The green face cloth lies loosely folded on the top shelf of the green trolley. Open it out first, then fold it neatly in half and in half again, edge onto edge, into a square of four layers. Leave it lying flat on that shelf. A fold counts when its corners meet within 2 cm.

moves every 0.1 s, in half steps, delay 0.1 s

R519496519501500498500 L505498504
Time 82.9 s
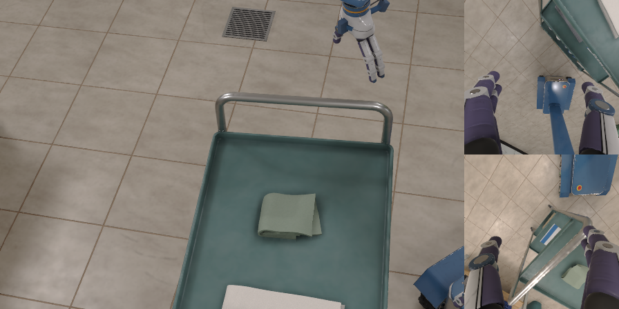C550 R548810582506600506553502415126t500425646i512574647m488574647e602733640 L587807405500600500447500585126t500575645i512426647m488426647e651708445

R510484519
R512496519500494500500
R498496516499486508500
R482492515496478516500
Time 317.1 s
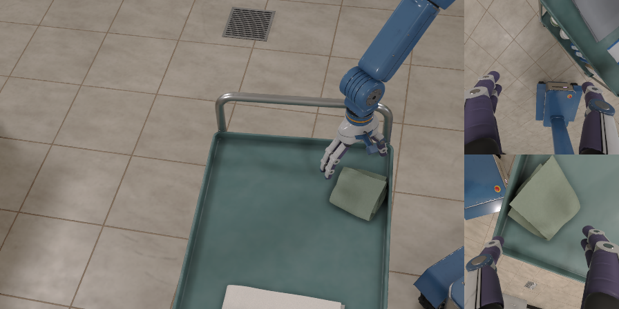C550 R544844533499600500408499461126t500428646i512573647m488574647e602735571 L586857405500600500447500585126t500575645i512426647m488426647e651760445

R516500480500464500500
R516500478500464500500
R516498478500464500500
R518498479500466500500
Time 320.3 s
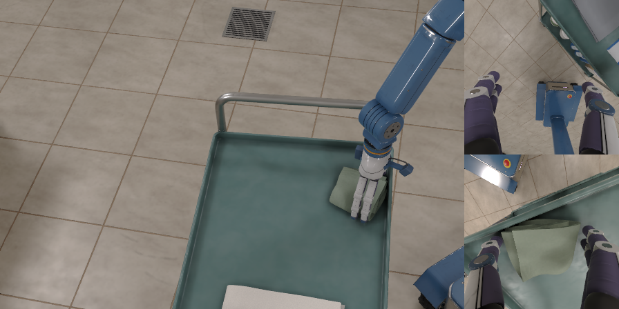C550 R552856519498600496454496411126t500427646i512572647m488573647e604738554 L586857405500600500447500585126t500575645i512426647m488426647e651760445

R503498499499502502500t500505502i500497501m500496501
R503498499t500503499i500497499m500497499
R503498499i500497499
R501498498498502499500t500501499i500498499m500498499
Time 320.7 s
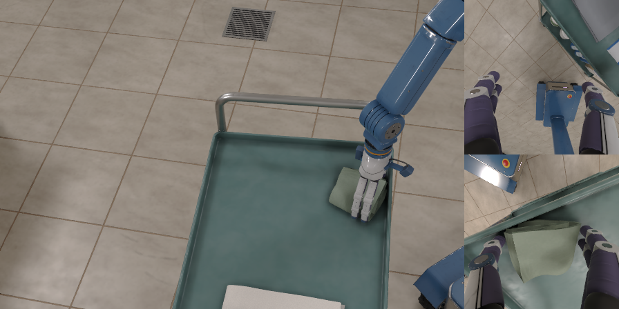C550 R552856519497600496454495412119t500432647i512568648m488568648e605738553 L586857405500600500447500585126t500575645i512426647m488426647e651760445

R501498498t500503499i500497499m500496499
R501498498
R501498498499502502500t500502500i500499500m500498500
R503496499t500507501i500495501m500495501
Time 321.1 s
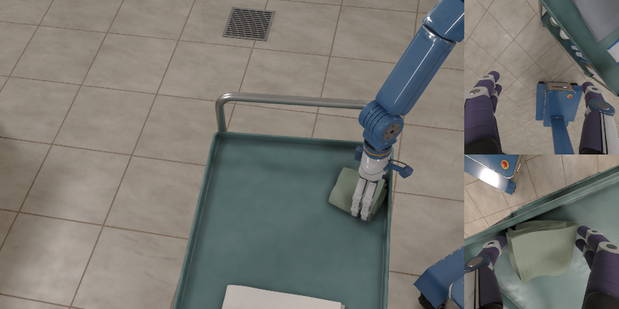C550 R552856518497600496453495412112t500435645i512564647m488563646e604738553 L586857405500600500447500585126t500575645i512426647m488426647e651760445

Rt500501501i500498501m500498501
Rt500504501i500495501m500495501
Rt500498499i500502499m500503499
Rm500503499
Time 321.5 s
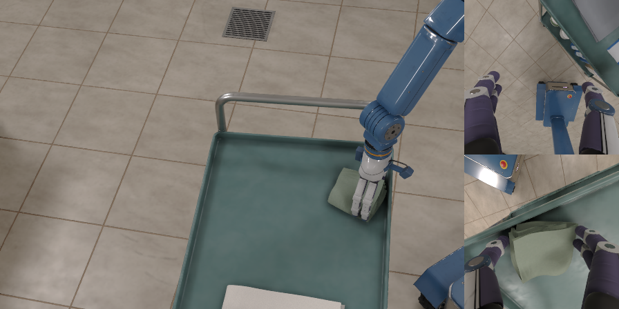C550 R552856517497600495452494412105t500438646i512560648m488559647e605738552 L586857405500600500447500585126t500575645i512426647m488426647e651760445

hold
hold
hold
R502498505t500497500i500502500m500503500
R504498506500498500500t500495500i500505500m500505500
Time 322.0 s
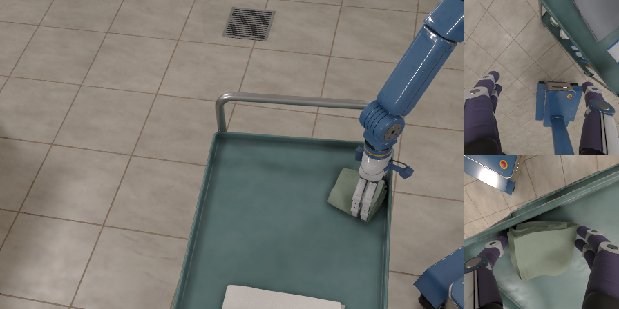C550 R552856518497600495452494412110t500436645i512563646m488563646e605738552 L586857405500600500447500585126t500575645i512426647m488426647e651760445

R504498508i500504500
R504498508500498500500t500496500i500504500m500504500
R504498508502498501500i500503500m500503500
R504496508502498501500t500497500i500504500m500504500
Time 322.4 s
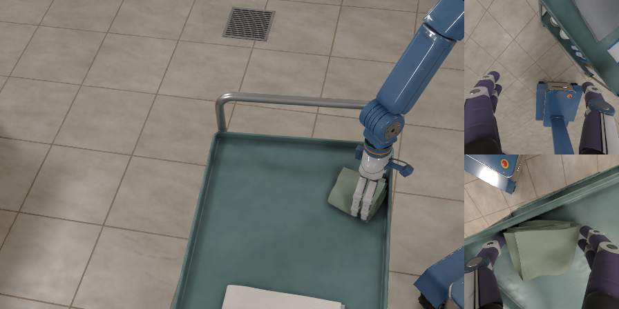C550 R552856519497600495453494412122t500430645i512569646m488569646e605737554 L586857405500600500447500585126t500575645i512426647m488426647e651760445

R504492506501498498500t500497500
R503486503501498498500t500496500i500503500m500503500
R502474501503500499500
R502464501
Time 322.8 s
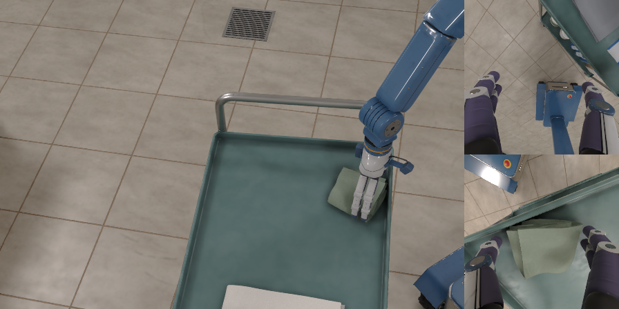C550 R552854519498600496455496411126t500426645i512573646m488573646e605737554 L586857405500600500447500585126t500575645i512426647m488426647e651760445

R502458501504500499500
R499462502505500498500t500506500i500493500m500493500
R494474504t500513500i500487500m500487500
R488488510501498498500t500512500i500488500m500488500
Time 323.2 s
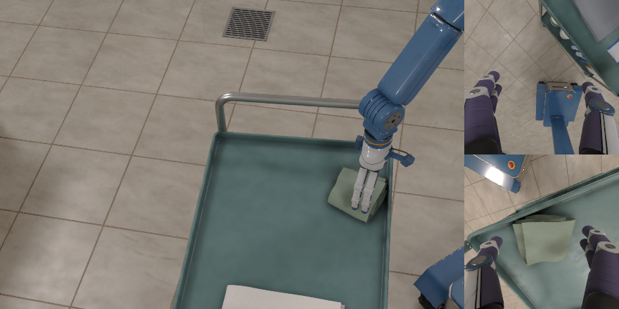C550 R552847519499600499454499411123t500429645i512569647m488569647e608734555 L586857405500600500447500585126t500575645i512426647m488426647e651760445

R483496513500496500500t500510500i500488500m500488500
R483498513t500507500i500488500m500488500
R485496512502498501500t500505500i500488500m500488500
R485494512502496501500t500505500i500488500m500488500
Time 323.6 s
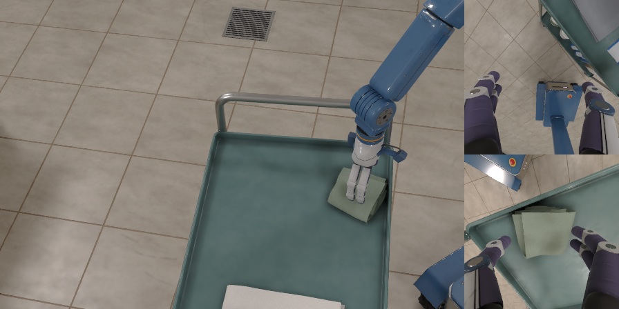C550 R548846521499600499456499410094t500442646i512553646m488553647e606735558 L586857405500600500447500585126t500575645i512426647m488426647e651760445

R485494512t500506500i500488500m500488500
R484496514499498502500t500508500i500495500m500495500
R484496514500498500500t500509500i500495500m500495500
R484496514500496500500t500510500i500496500
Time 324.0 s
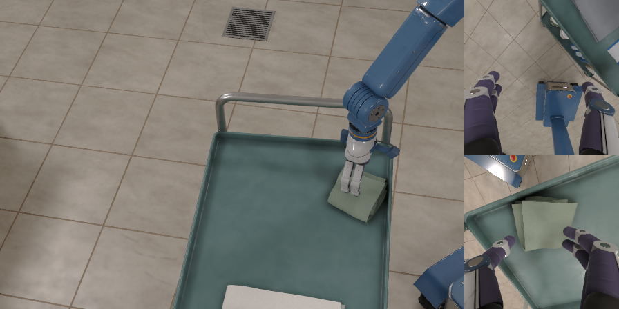C550 R544845524499600500458499409075t500450646i512542646m488542646e603736560 L586857405500600500447500585126t500575645i512426647m488426647e651760445

R485496512t500505500i500499500m500499500
R484496514500496500500t500501500i500496500m500496500
R483494513t500504500i500499500m500499500
R485494512499498502500t500503500i500498500m500498500
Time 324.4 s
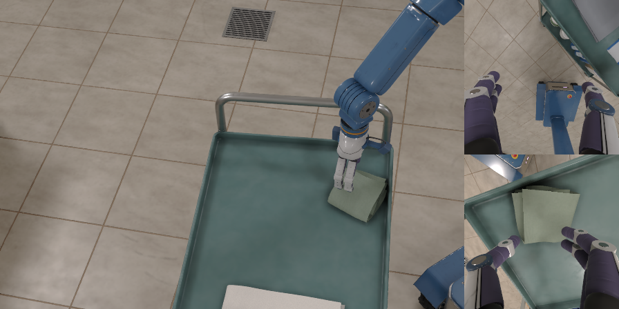C550 R540845526500600500461499408066t500456646i512539647m488539647e601738563 L586857405500600500447500585126t500575645i512426647m488426647e651760445

R493496508t500508499i500494499m500495499
Rt500501500i500499500m500499500
Rt500501500i500502500m500501500
Rt500499500
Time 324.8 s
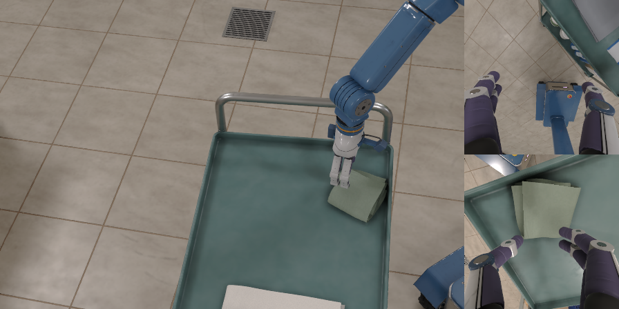C550 R538844527499600499462499408058t500461645i512536646m488536646e600738564 L586857405500600500447500585126t500575645i512426647m488426647e651760445

Rt500506500i500494500m500494500
R502500505503496499500t500501500i500499500m500499500
R502504505503494499500t500505500i500496500m500496500
R503506503503494499500t500505500i500495500m500495500
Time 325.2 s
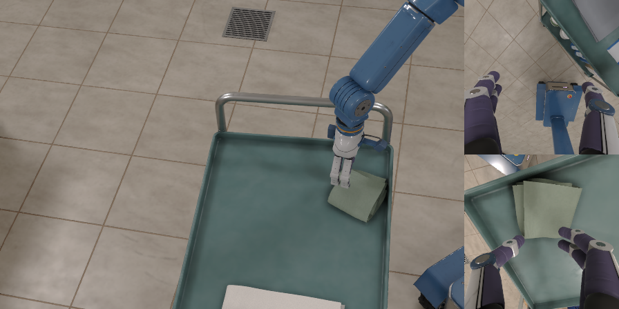C550 R538845527500600500463500407054t500463646i512535646m488535646e599738564 L586857405500600500447500585126t500575645i512426647m488426647e651760445

R503504503503492499500i500495500
R503504503502492501500t500505500i500495500m500495500
R503504503502492501500t500505500i500495500m500495500
R502504505503494499500t500503500i500498500m500498500
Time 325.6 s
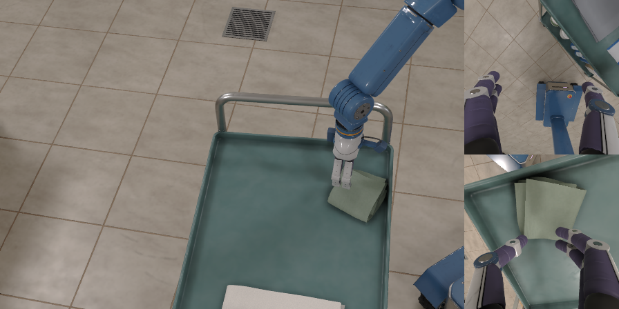C550 R538846527500600502469502405043t500469646i512530646m488529646e599739563 L586857405500600500447500585126t500575645i512426647m488426647e651760445

R502506505503494499500t500507498i500495499m500495499
R503510503t500502500i500499500m500499500
R503514503t500506499i500496500m500496500
R501514504499500502500t500498501i500500501m500500501
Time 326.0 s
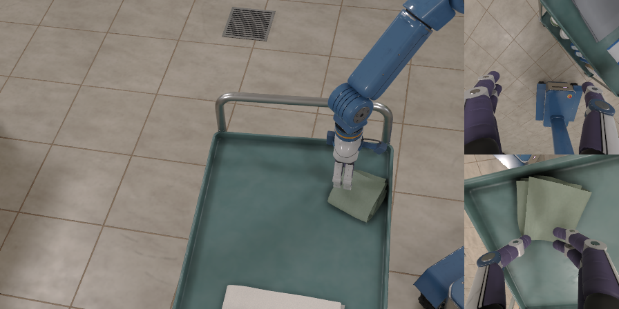C550 R538848527501600503472503404035t500474645i512526646m488526646e598740562 L586857405500600500447500585126t500575645i512426647m488426647e651760445

R497512508497500503500
R497510509495500502500i500501500
R497510509496500501500t500499500
R497508508496500501500
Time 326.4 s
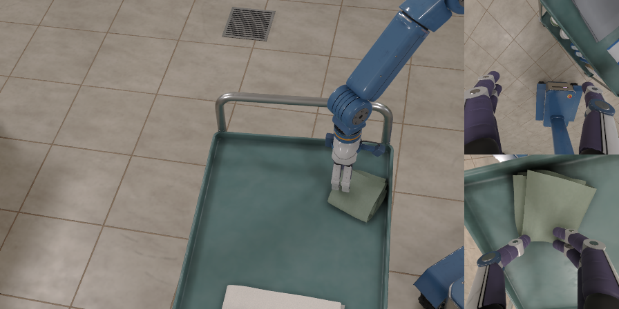C550 R537851528499600500473500404036t500473646i512526647m488526647e596741563 L586857405500600500447500585126t500575645i512426647m488426647e651760445

R498506506
R498504506
R496500505499498502500
R492498504499494502500
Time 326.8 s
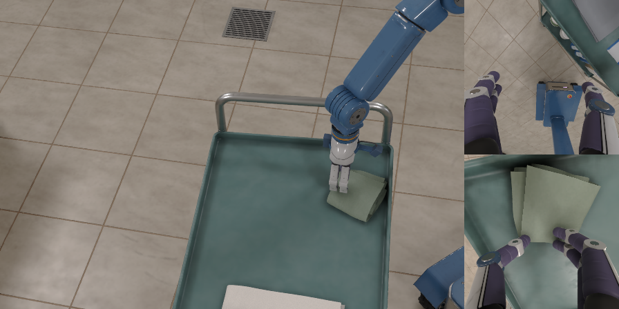C550 R536853528499600499473499404036t500473645i512526646m488526647e595743565 L586857405500600500447500585126t500575645i512426647m488426647e651760445

R486498503500492500500
R482498504500492500500
R477498505500490500500
R473498505502488501500
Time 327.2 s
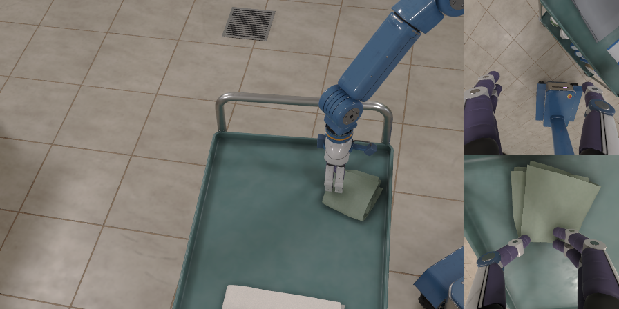C550 R532853528499600498479498402036t500473645i512526646m488526647e593744565 L586857405500600500447500585126t500575645i512426647m488426647e651760445

R473498505502486501500
R473496505500486500500
R473498505499486502500
R477498505499488502500
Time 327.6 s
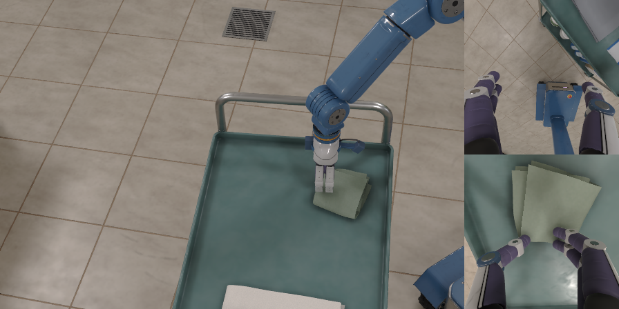C550 R526853529500600499489499401036t500473645i512526646m488526647e590748564 L586857405500600500447500585126t500575645i512426647m488426647e651760445

R482498504502490501500
R488498504502494501500
R494496504500496500500t500499500m500501500
R499490504
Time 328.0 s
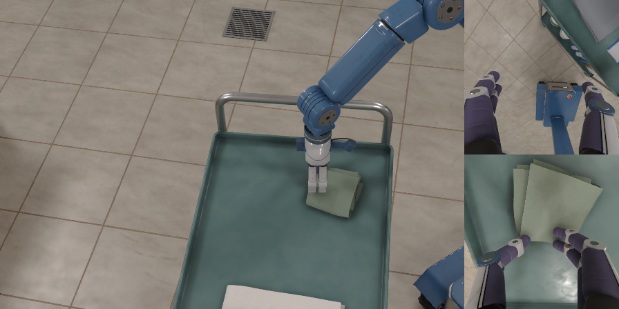C550 R522853529500600499496499400036t500473645i512526646m488526647e588751563 L586857405500600500447500585126t500575645i512426647m488426647e651760445

R501482504502500501500t500497500i500503500m500503500
R503470503
R506462502t500495500i500506500m500506500
R514466503t500492500i500508500m500508500
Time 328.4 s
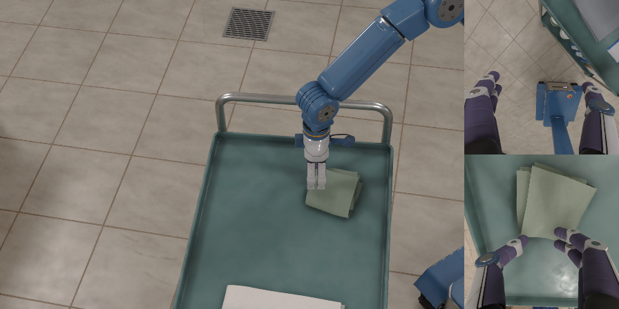C550 R521848529500600499497499400041t500470645i512528647m488528647e589750563 L586857405500600500447500585126t500575645i512426647m488426647e651760445

R523474502
R526478499
R526478499
R526478499
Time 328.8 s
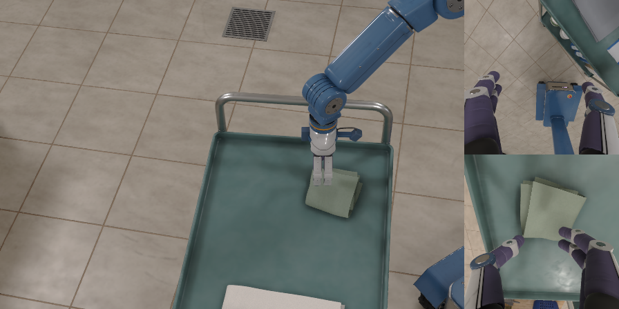C550 R525843528499600500497500400055t500463645i512535647m488535647e592746564 L586857405500600500447500585126t500575645i512426647m488426647e651760445

R523480500
R516486502
hold
hold
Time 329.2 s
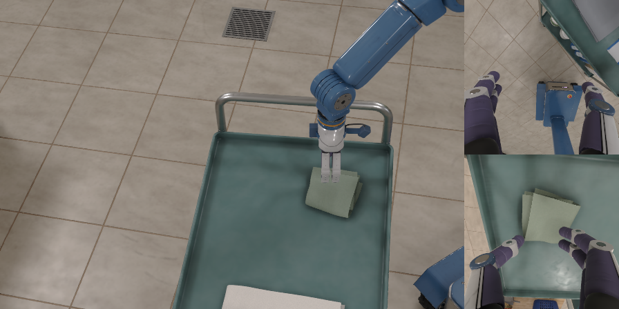C550 R529840528499600500497500400056t500463645i512535646m488535647e595742565 L586857405500600500447500585126t500575645i512426647m488426647e651760445

hold
R506500500500504500500t500488500i500512500m500512500
R510502497502506501500t500477500i500524500m500524500
R512504496502508501500t500475500i500527500m500527499
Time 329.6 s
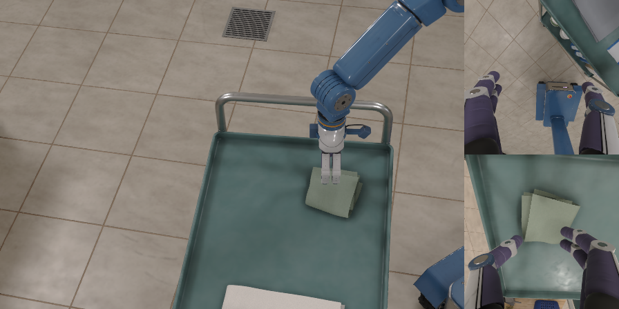C550 R529840527500600500495500400068t500456646i512542647m488542647e596742565 L586857405500600500447500585126t500575645i512426647m488426647e651760445

R512506496500508500500m500519499
R510506497500508500500t500491499
R510504497500508500500
R512504496500508500500
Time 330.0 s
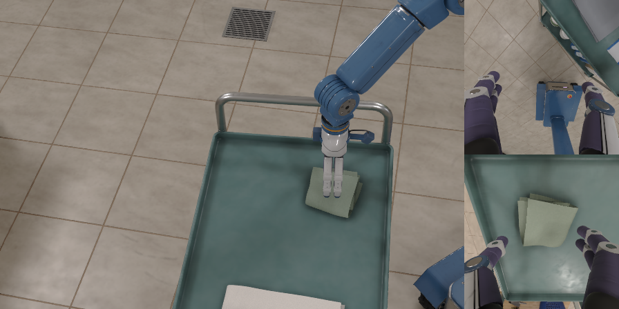C550 R531842526500600500489500401112t500435645i512564647m488565647e596742563 L586857405500600500447500585126t500575645i512426647m488426647e651760445

R512504496500508500500t500499500
R510504495502508501500
R510506497502508501500
R512506496500508500500
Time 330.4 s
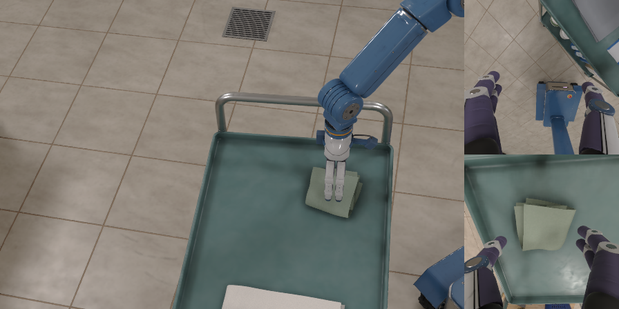C550 R532843524499600501483501401114t500434645i512565647m488565647e597742561 L586857405500600500447500585126t500575645i512426647m488426647e651760445

R512506496500508500500
R510504497500508500500
R510504497500508500500
R512504496500508500500
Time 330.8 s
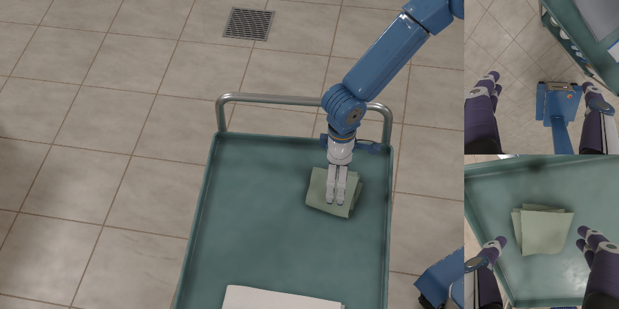C550 R534845523500600501478501403114t500434645i512565647m488565647e597742559 L586857405500600500447500585126t500575645i512426647m488426647e651760445

R512504496500506500500
R510504495500508500500
R510506495502508501500
R512506496502508501500
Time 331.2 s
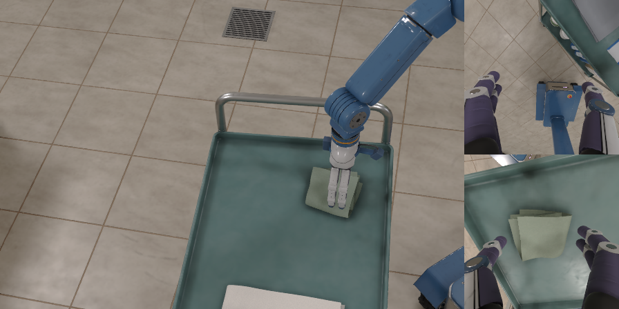C550 R536846521500600502472502404114t500434645i512565647m488565647e598742558 L586857405500600500447500585126t500575645i512426647m488426647e651760445

R512504496500508500500
R510504495500508500500
R510506497500506500500
R506514500500504500500
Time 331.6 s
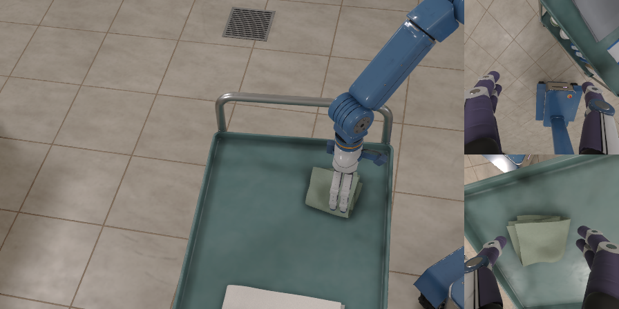C550 R538848520500600503467503406114t500434645i512565647m488565647e599742555 L586857405500600500447500585126t500575645i512426647m488426647e651760445

R504524501
R502528501503500499500
R502524501t500502500i500499500m500499500
R502518501t500501500
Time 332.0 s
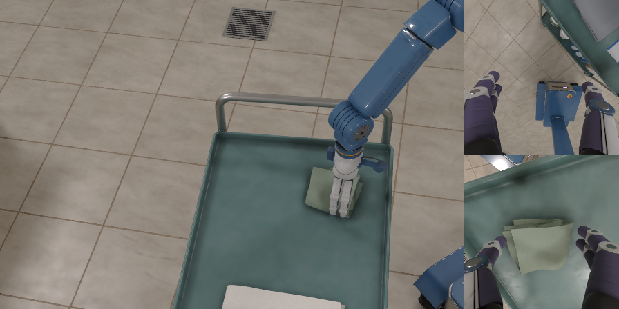C550 R538853519501600504466504406114t500434645i512565647m488565647e597744553 L586857405500600500447500585126t500575645i512426647m488426647e651760445

R503514503t500501500i500501500m500500499
R504506506502500501500t500504501i500498501m500497501
Rt500504500i500496500m500496500
Rt500502501i500498501m500497501
